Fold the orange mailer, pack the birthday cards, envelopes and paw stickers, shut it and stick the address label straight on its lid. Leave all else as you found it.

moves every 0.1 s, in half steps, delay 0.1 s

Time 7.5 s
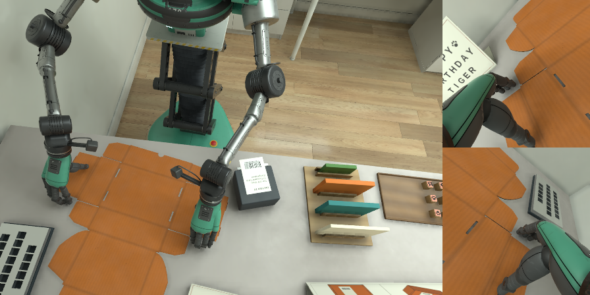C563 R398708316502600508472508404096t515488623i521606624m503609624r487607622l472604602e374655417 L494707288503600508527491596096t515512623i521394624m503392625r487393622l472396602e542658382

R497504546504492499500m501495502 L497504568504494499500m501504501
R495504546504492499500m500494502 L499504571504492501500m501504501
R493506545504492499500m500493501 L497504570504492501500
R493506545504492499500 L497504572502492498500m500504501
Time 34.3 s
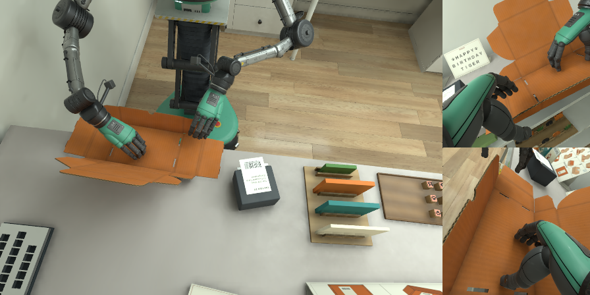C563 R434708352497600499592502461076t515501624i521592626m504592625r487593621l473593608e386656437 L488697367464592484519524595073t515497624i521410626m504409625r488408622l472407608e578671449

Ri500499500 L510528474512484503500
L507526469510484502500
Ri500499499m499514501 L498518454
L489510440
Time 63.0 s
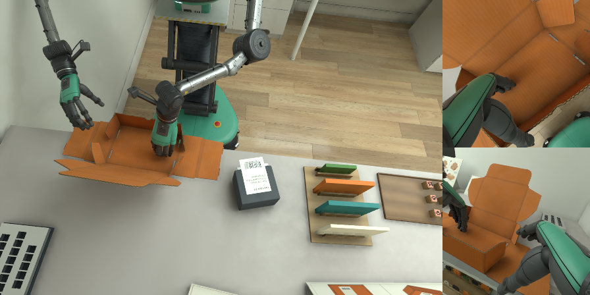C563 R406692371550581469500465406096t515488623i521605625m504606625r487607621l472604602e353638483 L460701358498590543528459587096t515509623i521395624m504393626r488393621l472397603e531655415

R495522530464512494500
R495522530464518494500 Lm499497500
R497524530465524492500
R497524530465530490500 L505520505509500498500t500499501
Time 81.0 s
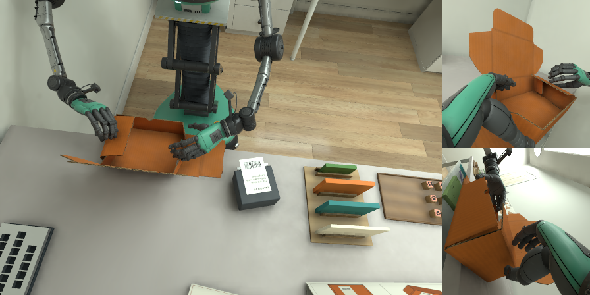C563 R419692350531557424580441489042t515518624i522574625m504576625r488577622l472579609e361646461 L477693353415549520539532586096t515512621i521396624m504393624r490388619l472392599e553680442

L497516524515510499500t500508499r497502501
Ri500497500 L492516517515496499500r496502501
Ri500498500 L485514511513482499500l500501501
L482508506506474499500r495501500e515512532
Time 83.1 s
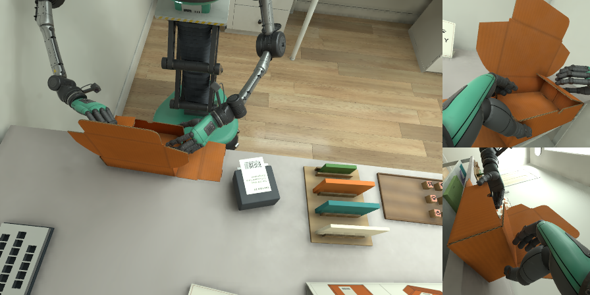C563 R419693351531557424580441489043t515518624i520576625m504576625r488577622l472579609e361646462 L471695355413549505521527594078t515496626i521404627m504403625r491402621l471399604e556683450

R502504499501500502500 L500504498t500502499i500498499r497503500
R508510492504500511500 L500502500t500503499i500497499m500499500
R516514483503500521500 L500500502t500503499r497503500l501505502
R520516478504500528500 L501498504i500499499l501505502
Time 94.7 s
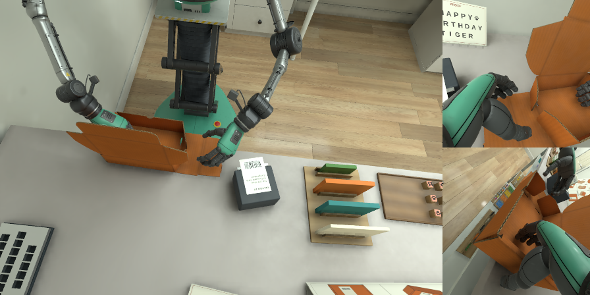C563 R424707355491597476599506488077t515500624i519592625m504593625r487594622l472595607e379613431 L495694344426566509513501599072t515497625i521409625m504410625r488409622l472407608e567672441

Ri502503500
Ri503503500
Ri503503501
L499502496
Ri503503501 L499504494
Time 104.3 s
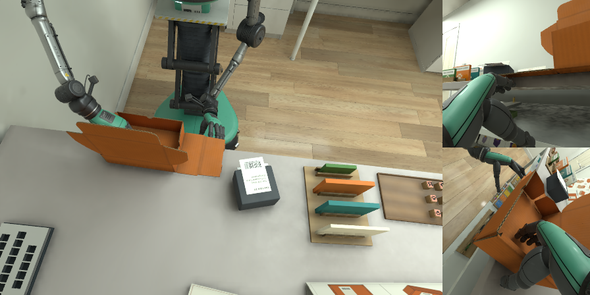C563 R424707354491597476599506488078t515500624i521593626m504593625r487594622l472595607e379613431 L495728366476532408453579540096t515512623i521394624m504394625r488393622l472396602e540692476

Ri502505499
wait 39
Ri503504500
hold
hold
hold
L500490498t500489502i500505501m500506500r500506500l500504502
L502478499500498500500t500483502i500511501m500511500r500511500l501508504
Ri502505499 L502472499t500484501i500512501m500511500r500511499l500508504
L502470499t500488500i500511500m500512500r500510499l500505503
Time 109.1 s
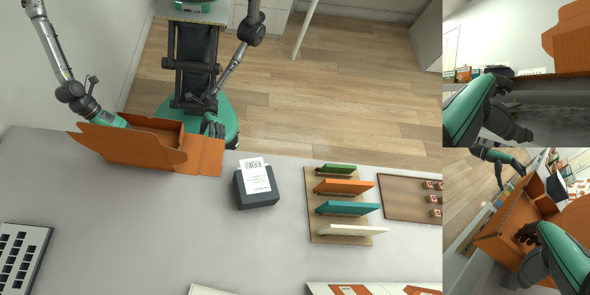C563 R424707354491597476599506487078t515500624i521593626m504593625r487594622l472595607e379613431 L495725366477532408452579539082t515500625i521403626m504402625r488401622l472401605e540692478

L503468497499504496500t500489500i500511500m500512500r500511500l500506503
L503466497496508491500t500493500i500511500m500512500r500513500l501509503
L505464495494510488500t500493500i501511500m500512500r500512500l500512502
L503464495494512488500i501504500m500505500r500505500l500511501
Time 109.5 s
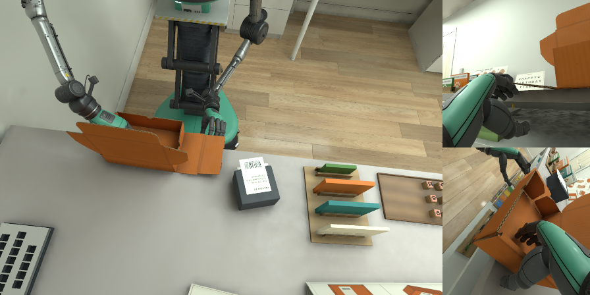C563 R424707354491597476599506487078t515500624i521593625m504593625r487594622l472595607e379613431 L496719366475531408457581540055t515487625i520418626m504416626r488416621l473411609e543692481

L502464492494516482500i501504500m500505500r500505500l500504500
L500464492491522475500t500497500m500503500l500503500
Ri502504500 L502462490488526473500i500503500m500502500l500502500
L500462490488526471500t500489498i500506499m500504499
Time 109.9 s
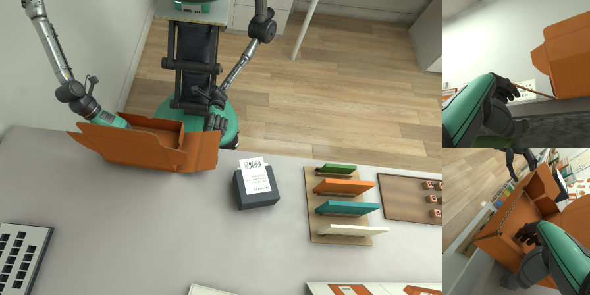C563 R424707354491597476599506487078t515500624i521594625m504593625r487594622l472595607e379613431 L496711365468531410474588540045t515484625i521425626m504423626r488422621l472419610e551691481

L497464485488528471500t500499500i500498500m500501500
L492466482487530468500i500495500
L491468477485532466500i500492500
L491468477487532466500m500499500
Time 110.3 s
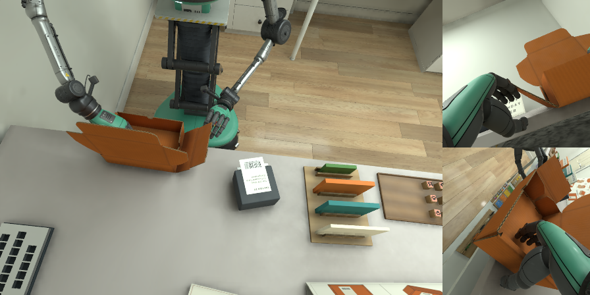C563 R424707354491597476599506487078t515500624i521593625m504593625r487594622l472595607e379613431 L495704362457531415501594533041t515481624i521426625m504424625r488423621l472421610e564686474

L487472475487532466500i501496500
L484474470486532464500t500501500
L483474465486534464500i501498501
L484474463488534464500
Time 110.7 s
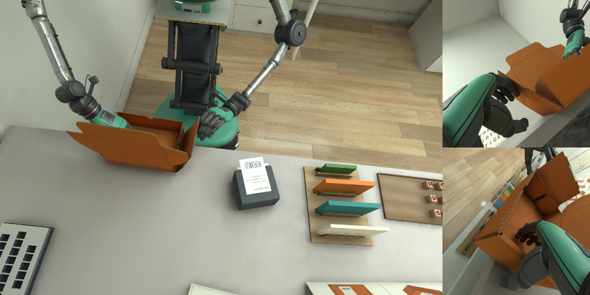C563 R424707354491597476599506487078t515500624i521593625m504593625r487594622l472595607e379613431 L491698358446534423531593520044t515482625i521422625m504424625r488423621l472421610e575678461

Ri503504500 L482478463487530466500
L476482462487528466500i500499500
L472482463489528469500i500499500
L472482461491526469500i499500500
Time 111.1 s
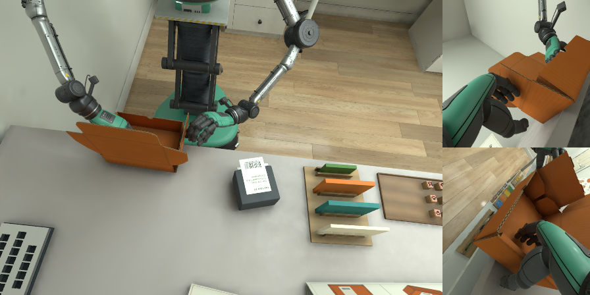C563 R424707354491597476599506487078t515500624i521593625m504593625r487594622l472595607e379613431 L486694351440541432555583501045t515482625i521423626m504424625r488423621l472421610e580666445

L463488467492518472500i500501500
L450492476496508474500
Ri503505500 L452498485497500477500
L457504490499500477500i501495501
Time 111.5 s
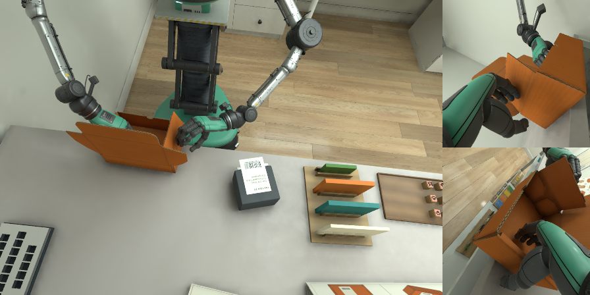C563 R424707354491597476599506487077t515500624i521592626m504593625r487594622l472595607e379613431 L479691346441549436570571491041t515482625i520429625m504424625r488423621l472421610e577657433

L459508490499500477500i502492501
L460510489499500477500i502491501
Ri502502500 L467514492500500475500i502490501
Ri502501500 L477518493499500471500
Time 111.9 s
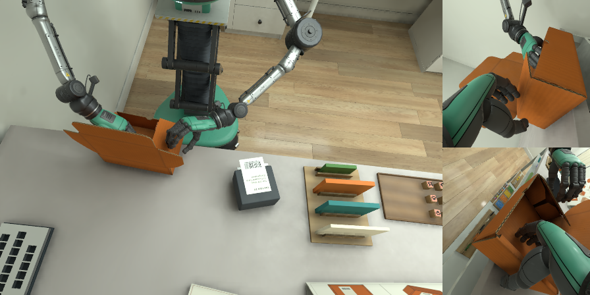C563 R424707354491597476599506488080t515500624i522597625m504593625r487594622l472595607e379613431 L473692344450557435580559490044t515483625i521423625m504424625r488423621l472421610e574653428

Ri502499500 L487518493497500470500
Ri501498500 L492518492497500470500
Ri501497500 L494520492498500473500i501502501
Ri501497500 L492522492498500473500i501503501
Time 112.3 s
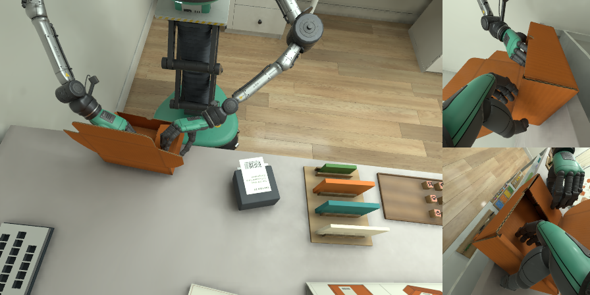C563 R424707354492597476599506488080t515500624i521597625m504593625r487594622l472595607e379613431 L470695343462564433590541488047t515483625i521419625m504424625r488423621l472421610e572645422

Ri501496501 L492526492498500475500i501504501
L494526490497500477500i500505500
Ri501495501 L498520491500498484500i500505499
Ri501494501 Li500506499
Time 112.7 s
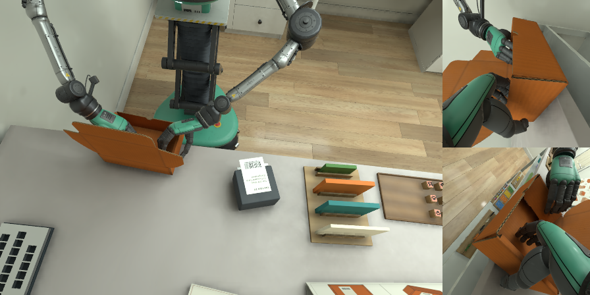C563 R424707354492597476599506488080t515500624i521597625m504593625r487594622l472595607e379613431 L469700342473568432596526487046t515483625i522420626m504424625r488423621l472421610e568638416

hold
Rt500500501i501493502 Li500505500
hold
Ri501492502 Li500505499
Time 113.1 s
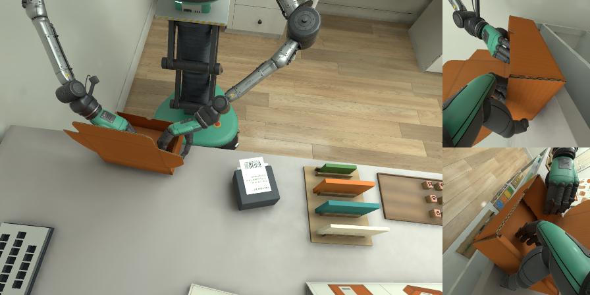C563 R424707354492597476599506488080t515500624i521596625m504593625r487594622l472595607e379613431 L470700342474569432596524488045t515483625i521422626m504424625r488423621l472421610e567636415

Ri501496501r500498500l500498501
Rt501508501i500495501m500498500r500496500l500495502 L501504496t500498500i500503500m500502500r500502500
Rt501517501i500491501m500496500 L500506498499504496500t500495500i500501500m500505500r500505500l500503500
Rt501525499i500486501m500493500 L500508498496506489500i499500500m500505500
Rt501518499i500487501m500495500 L499510498495508487500t500495500m500505500r500505500l500503500
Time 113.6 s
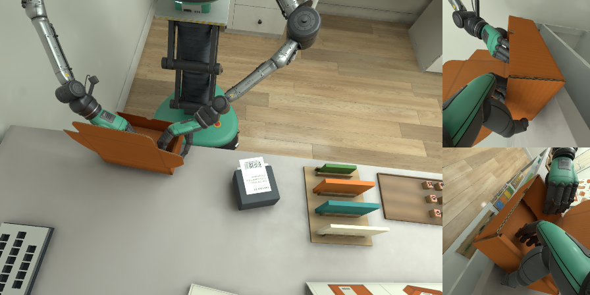C563 R424707355492597476599505488074t515505625i521597626m504591625r487590622l472591608e379613431 L470701342475569432596523487042t515481625i521423626m504426625r488425621l472421610e567635415

Rt500508499i500487501r500497500l500498500 L499514498495508485500t500496500m500500499r500505500l500504500
Rt500501500i500490501m500501500 L499514498495508485500t500496500i501500500m500499500r500505500
Rt500498500i501493501l500499500 L499512496495508485500t500496500r500505500l500504500
Rt500496500i501497500m500502500 L499512498495508485500t500496500r500505500l500504500
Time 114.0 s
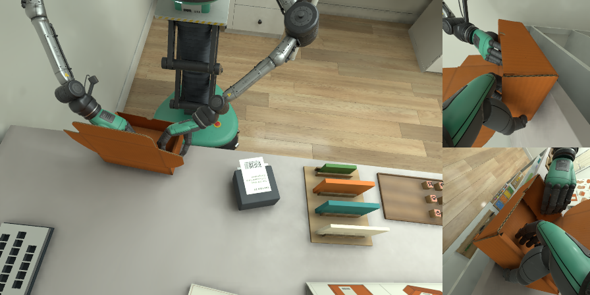C563 R424707355492597476599505488062t515513625i520593625m504587625r487588622l472589609e379613431 L469702342478568430597513481036t515475625i520422625m504427625r488431621l472426610e564630413

Rt500495500i501499500m500502500 L499512498495506485500t500496500i501500500r500505500l500504500
Rt500495500i501500500m500502500 L499508498497506487500t500496500r500505500l500505500
Rt500496500 L503500497499504487500t499496500r500499500l500505500
Rt500497500m500501500 L505496495500504490500t499496500l500506500
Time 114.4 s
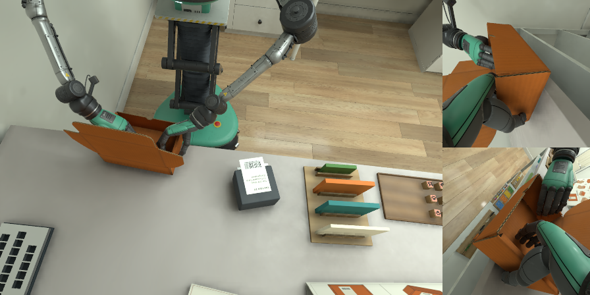C563 R424707354492597476599506488069t515507625i519592625m504589625r487587622l472589609e379613431 L469704342481568429597502476033t516471625i521420625m504427626r488436622l472431610e560626410

Ri502501501 L505496495500502490500t500495498i500504500m500502499r500493500l500494500
Rt500498500 L505496495498502489500t502482493i499513499m500507498
L503494497498504489500t504470486i499521497m501511497
Ri501501500m500501500 Lt503471486i499520496
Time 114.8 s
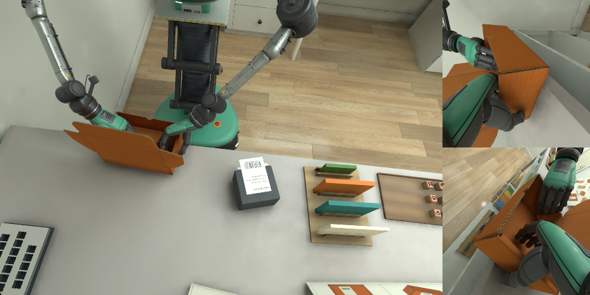C563 R424707354492597476599506488072t515504625i520592626m504590625r487587622l472589609e379613431 L471703342485568428596494474026t516465623i521421626m504428625r488431622l472429610e557619409

L498496500m500507497r500501499
L496496499500500500500t502474486m500507497r500502499
L496494499t502472485i500518495m500510497r500505499l501501500
Lt502472486l501503500
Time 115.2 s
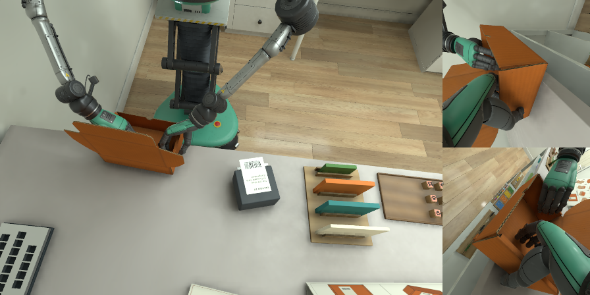C563 R424707354492597476599506488074t515502625i520591625m504591625r487587622l472589609e379613431 L472703341486568428596492473017t517460622i521426625m504432624r488431621l472427610e556617409

Lt501472486r500504499
Li499517496r500503500l500503500
hold
Lt501473486m500509498r500502500l500502500
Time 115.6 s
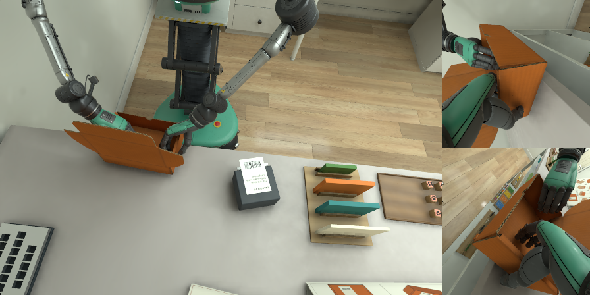C563 R424707354492597476599506488074t515502625i520591625m504591625r487587622l472589609e379613431 L472703341486568428596491473011t517458622i521431624m504434624r488436620l473430610e556617409

Li500513497r500503500
Lt501473486m500508498l500502500
Li500510497m501508498r500503500l500503500
Lt502472485m501509497r500503499
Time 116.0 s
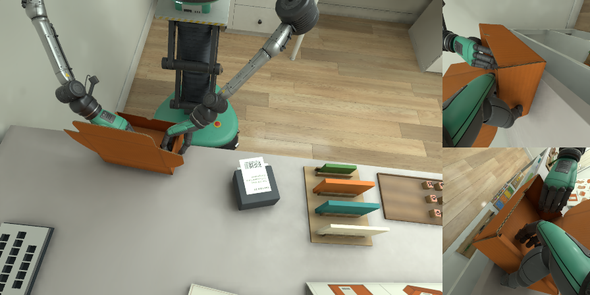C563 R424707354492597476599506488074t515502625i520591625m504591625r487587622l472589609e379613431 L472703341487568428596491474004t516456621i521436624m504437624r488438621l473432610e556616409

L489492504i499511497l500502500
L489492504501498504500i499511496r501503499l500502500
L489492502t501471484
hold
L489492502
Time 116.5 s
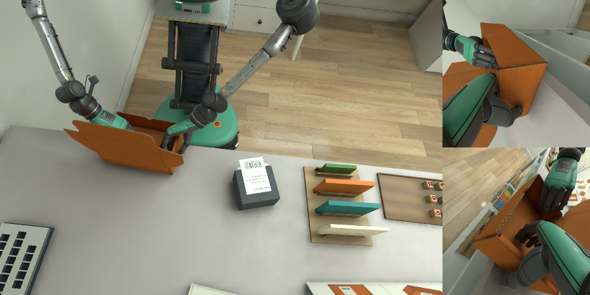C563 R424707354492597476599506488074t515502625i520591625m504591625r487587622l472589609e379613431 L472702341487568428596492475004t516456622i521437624m505438624r488439621l473436610e556617409

hold
Lr500504499
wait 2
L489490504
L489488504
Lt501472484i500510497r500505498
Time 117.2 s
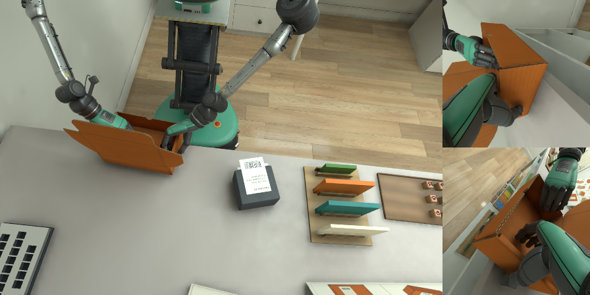C563 R424707354492597476599505488074t515502625i519591625m504591625r487587622l472589609e379613431 L472702341487568428596492475004t516456622i521437624m505438624r488439621l473436610e556616409

hold
Lt500472484
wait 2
L491504502t499478489i500507498m500508498r501504498
L491514502t498482492i500505499m500506498
L491522502t497485493i500503499r501503499
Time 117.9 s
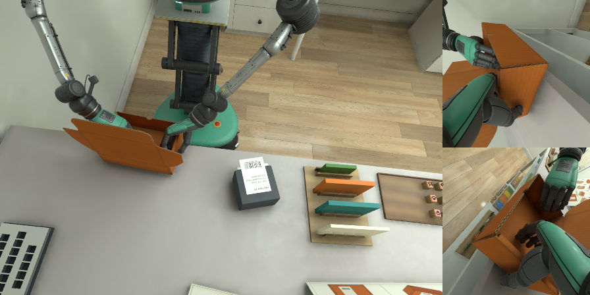C563 R424707354492597476599505488074t515502625i519591625m504591625r487587622l472589609e379613431 L472702341487568428596492475004t516456622i521437624m505438624r488439621l473436610e556616409

L493526503t497486494i500501499m500504498r500502499
L493534503t499487495m500503499
L492536500t502488496i500499500r500501499
L494540499t506485494i499503500r500500501
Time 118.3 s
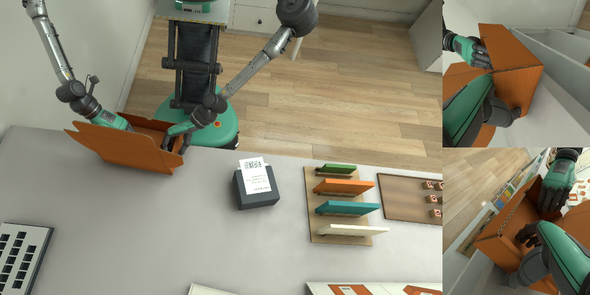C563 R424707355491597476599506488074t515502625i519591625m504591625r487587622l472589609e379613431 L472704341486568428597493475005t511458623i521436624m504438624r488439620l473436610e557620409

L494544499t507485494i499502500r500499501
Lt507485494m500502499
L496540499r500501500
Lt507486495
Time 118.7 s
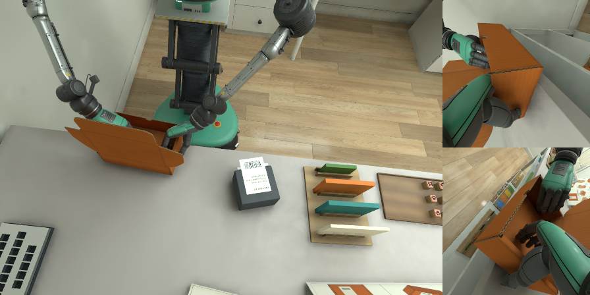C563 R424707355491597476599506487074t515502625i518592625m504591625r487587622l472589609e379613430 L472705342487570430597494476006t510459623i520438624m504439624r488439621l473436610e555620408

hold
R499512498t500502500i502500500e500502500 L494536499t507485494
R499476498t501508500i502497501m500498500e489488510 L494530499t506484493i500502499
R499432498t501516500i502493501m500496500e480464522 L497522497
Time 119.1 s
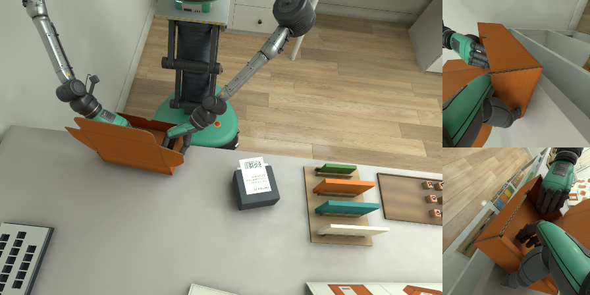C563 R424707355491597476599506487074t515502625i518592625m504591625r487587622l472589609e379613431 L472706342487570430597494476006t510459623i520438624m504439624r488440621l473436610e555619408

R502396499500504502500t501520499i501490501m500494500r500499500l500499500 L497512497493502503500t506483494i500503499m500503499r500501500
R504392507499508498500t501517498i500490499m500493499r500497500l500497500 L499506498
R506418508494514488500t500516497i500490499m500491499r500493500l500493500 Lt506484494
R503460503496510489500t500515496i500489498m500489499r500489500l500490500 L496504501
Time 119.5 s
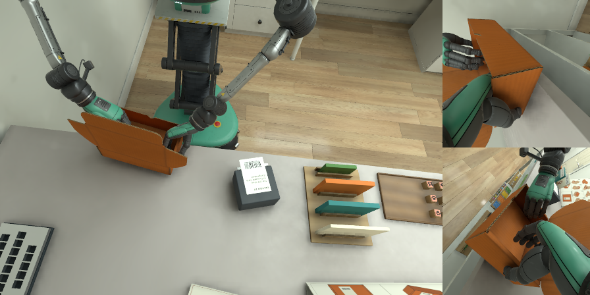C563 R424690356489597476599507485049t516519625i521582626m504585625r487586622l472587609e375604436 L472706341486570430597494475006t512458623i520437624m504439624r488440621l473436610e556620409

Rt500514497i500489499m500489500r500489500l500490500 Lt504484493
Rt501513497i500491499m500491500r500490500l500491500
Rt501513497i500493499m500493499r500493500l500493500
R500500500t501514497i500494499m500494499r500494500l500494500 L500500500500500500500
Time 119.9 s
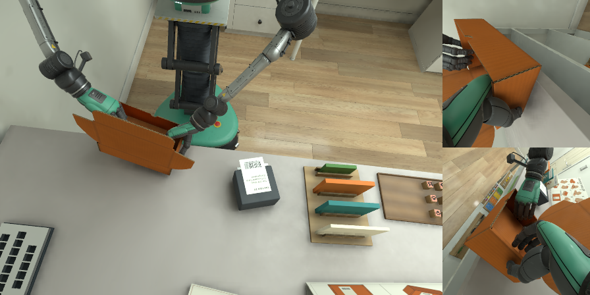C563 R424685356493597475598502480027t515528623i520569624m504572624r487573622l472575609e372602439 L472706341485568429597494475006t513458623i520436624m504439624r488440621l473436610e557621409

Rt501515496i500495499m500495499r500495500l500495500
Ri500496499m500496500r500496500l500496500
Rt501512496i500496499m500496500r500496500l500496500 Lt502484494i500505499m500503500
Rt502512497i500497500m500497500r500497500l500497500
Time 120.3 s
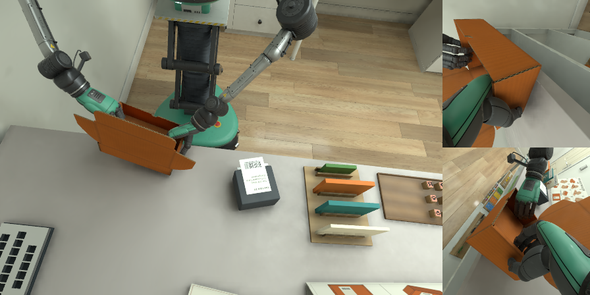C563 R423685356493597475598502480015t515533622i520562623m504565623r487566622l472568609e372602439 L472706340485568429597494474006t513458623i520436624m504439624r488440621l473436610e557621409

R506500499t500493503i501506503m500504502r500503500l500503500
R511490498496506491500t500491503m500505502e487510511 L491502504
R516474500491516477500t500491502e467526529 L488506507
R513466499487528466500t500496500i500502500e453538544 L488506507
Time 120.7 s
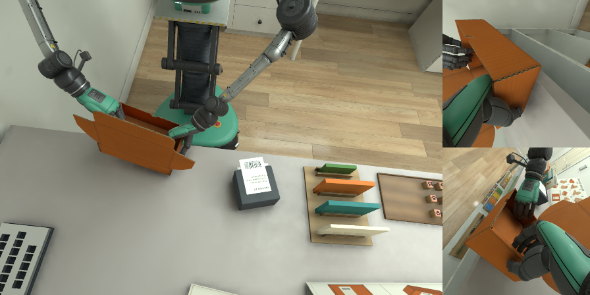C563 R425684356494597474598500479025t515526625i521565625m504566625r487567622l472569609e371603440 L472705341485568429597495474006t513458623i520436624m504438625r488440621l473436610e557621409

R509458496487536460500t501501500 L490506508
R508462494489538460500t501505500 L494506509500494498500
R510460492489538460500t502508499 L499506512500488498500t501484493
R514462493492538465500t503511499 L500504516500486498500
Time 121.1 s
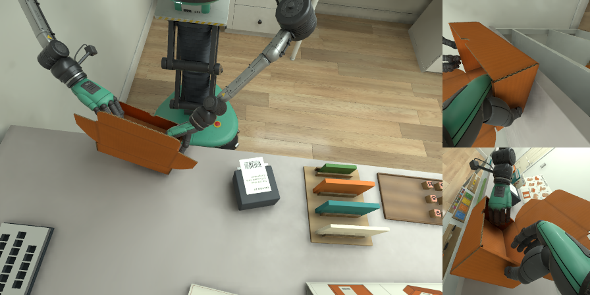C563 R427676355512593465587474459036t513517626i521567625m504567625r487568622l472570609e363608449 L471706341485568428597495475006t513458623i520435624m504439625r488440621l473436610e557622409

R516462493494540466500t505513498 L500504516500484498500
R518460494497538470500t507514498 L499504514
R518462494498538473500t509514498 Lt499486494i501509498
R518462494499536477500t511513498
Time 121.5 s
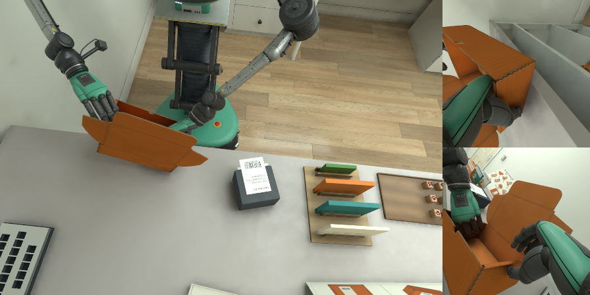C563 R429667353522587456564453440032t509521625i521567625m504567625r487568622l472570609e361606454 L472706344490568427598496482007t514457623i520433624m504438625r488440621l473436610e560623410

R518462492503536480500t511511498e525440489
R516462491504534484500t512509498e529442488 Lt497485493i501508498
R514462491505534487500t511507499e529448488
R513462489504534491500t502499501e532452487 Lt496485494i501510498r500501500
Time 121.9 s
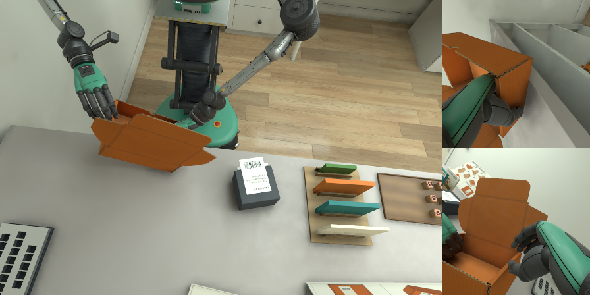C563 R432660351523584451543446428023t513529623i521567625m504567625r487568622l472570609e365595453 L472706344490568427598496483007t515458623i520432624m504439625r488440621l473436610e560623410

R513460489505534495500t495494502e536450486 Lt499487495m501506498
R515462489508532500500t494493502e542448485
R515460489508530500500e546446488
R515458489510530502500e548450488
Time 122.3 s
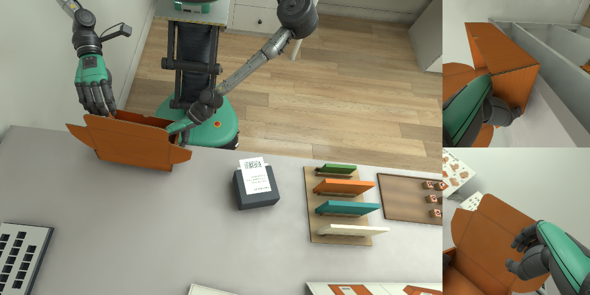C563 R434651349515585449519447417023t517529624i521567625m504567625r487568622l472570609e372585450 L471705344492569428599494484006t512457623i521435624m504437625r488440621l473436610e558620409

R515458489511532505500e550454487
R515458487511532505500t500499500e551460485 L502506500498500500500
R515458487513532505500e549468485
R512470491510524502500
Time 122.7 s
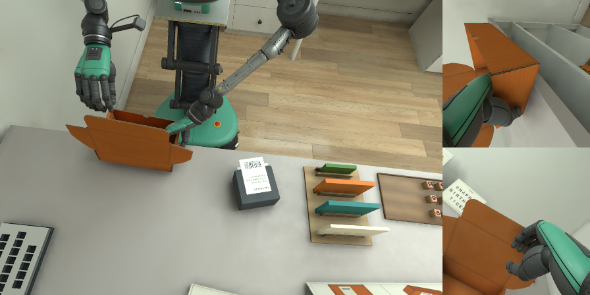C563 R437642347502589454501454411026t515527625i521567625m504567625r487568622l472570609e382576447 L471705344493569428599494485006t512457623i521435624m505437625r488440621l473436610e558620409

hold
R500498498502502500500
hold
hold
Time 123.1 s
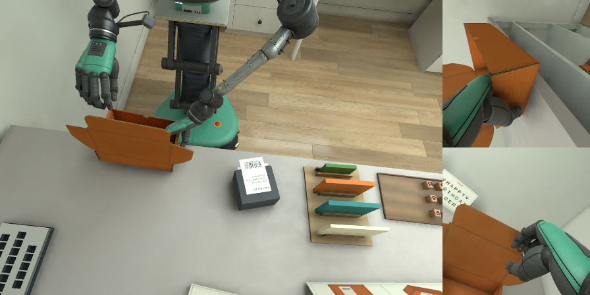C563 R438639346497591458492458410026t515526625i521567625m504568625r487568622l472570609e386573446 L471705344493569428599494485006t512457623i521435624m505438625r488440621l473436610e558620409

hold
hold
hold
R500502498
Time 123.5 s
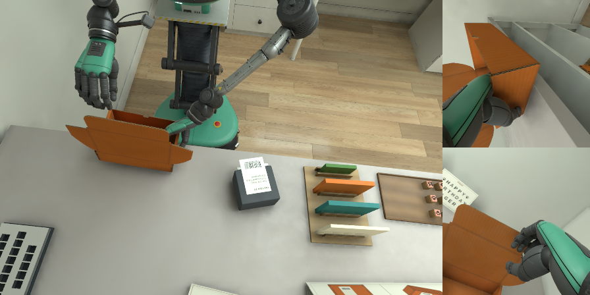C563 R438639346496591458493458410026t515526625i521567625m504567625r487568622l472570609e386573446 L471705344493569428599494485006t512457623i521435624m505438625r488440621l473436610e558620409

hold
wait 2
B501500500
B505500500
B512500501
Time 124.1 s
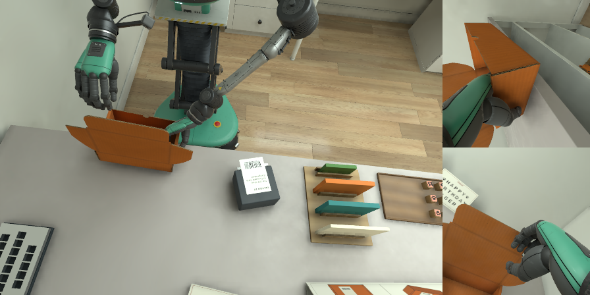C563 R438639346496591458493458410026t515526625i521567625m504567625r487568622l472570609e386573446 L471705344493569428599494485006t512457623i521435624m505438625r488440621l473436610e558620409

R501502496 B521500501
Lt499486494i499505498m500506497 B528500501
B533500501
L499506496 B535500501
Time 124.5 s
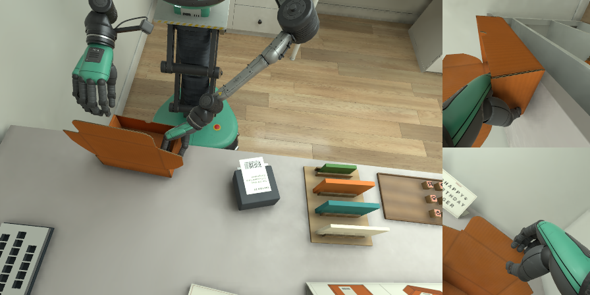C563 R438638341497591458493457410026t515526625i521567625m504567625r487568622l472570609e386573438 L471705339493568427599494485005t511457623i522437624m505437625r487438622l473436610e557620402

B536500501
B535500502
Lt501486494i500504499r501504498 B532500502
B527500501
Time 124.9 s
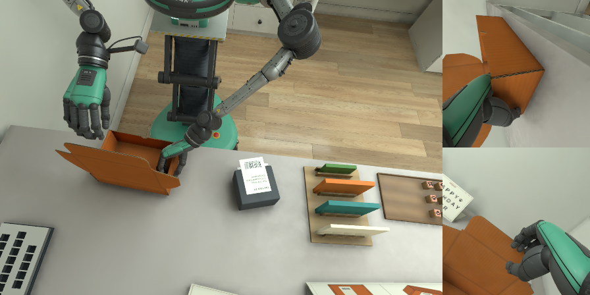C563 R437639326497591458493458410026t515526625i521567625m504567625r487568622l472570609e385573423 L471706324493569428599494485005t510457623i521437624m505437625r487438622l473436610e556620388

B520500500
B513500501
Lr500503499
hold
